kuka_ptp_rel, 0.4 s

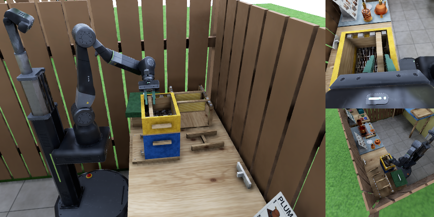R joints -24 19 103 -42 81 -54, 449 -42 317, 4 -70 -71, -100 -5 0, 30. Torso joints 384. Base. Camera 483 -1147 948, 3 85 -52, 100 -5 -3

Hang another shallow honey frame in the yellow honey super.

PTP_REL {A1 -3.67, A2 -1.36, A3 -6.14, A4 0.01, A5 2.98, A6 -8.92}
